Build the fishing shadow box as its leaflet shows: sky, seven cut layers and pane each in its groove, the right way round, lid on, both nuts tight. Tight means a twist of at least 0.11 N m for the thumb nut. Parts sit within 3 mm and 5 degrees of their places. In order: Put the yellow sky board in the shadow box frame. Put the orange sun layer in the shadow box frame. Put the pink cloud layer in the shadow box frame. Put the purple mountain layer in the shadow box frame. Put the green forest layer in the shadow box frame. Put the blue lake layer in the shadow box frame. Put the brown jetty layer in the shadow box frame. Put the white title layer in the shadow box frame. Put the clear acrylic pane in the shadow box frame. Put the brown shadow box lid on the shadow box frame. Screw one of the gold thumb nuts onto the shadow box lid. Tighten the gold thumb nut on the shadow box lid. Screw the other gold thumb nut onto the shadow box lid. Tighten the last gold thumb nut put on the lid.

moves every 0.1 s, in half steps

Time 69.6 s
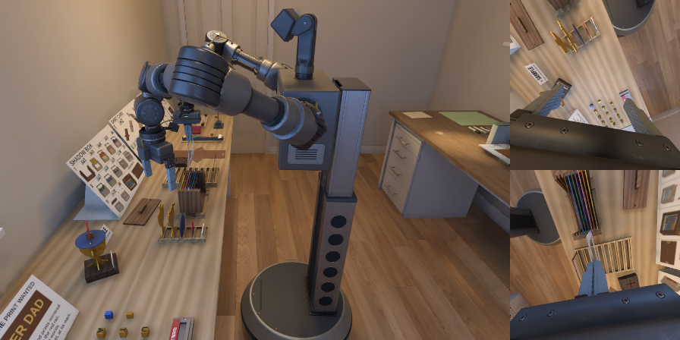C528 R431635573500600500400500496001e458542626 L433617454500600500576499435110e475533411

R540500390
R540500392
R537500397
R532500407e492496421
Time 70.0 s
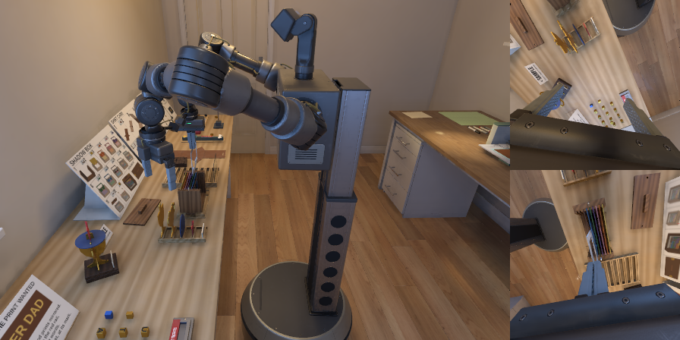C528 R437635554500600501400500496001e454543609 L433617454500600499576499435110e475533411

R527506423
R522512441
R515520463
R508524481
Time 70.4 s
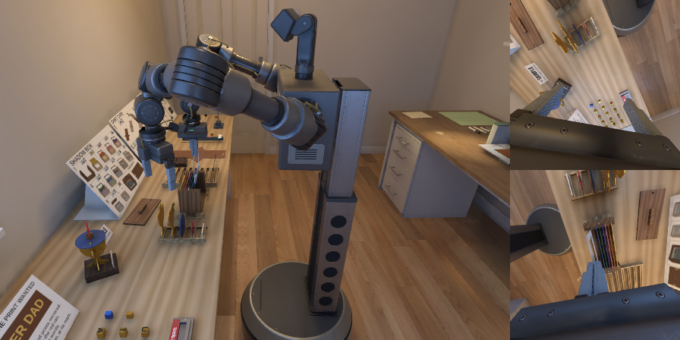C528 R442638541500600500400500496001e452544597 L433617454500600500576499435110e475533411

R502518493
R499508498
hold
hold
hold
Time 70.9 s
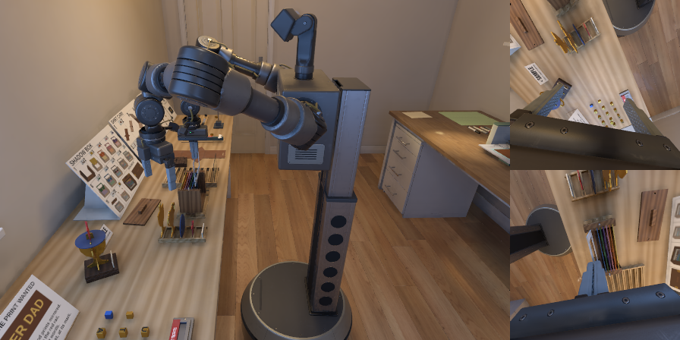C528 R442639541500600500400500496001e452545596 L433617454500600500576500435110e475533411

R501506502
R501514502
R501518502
R501518502
